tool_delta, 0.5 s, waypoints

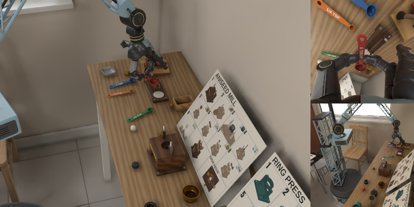R -29 1054 1466, 18 98 -8, 65 -6 76, 8, tips 0 -19 159, 30 101 174, 0 12 160, -30 101 174. Camera 1156, 1 64 77, 100 -1 0

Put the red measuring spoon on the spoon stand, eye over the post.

R489551512519504563492t500510494i500494502m500485492r500494502
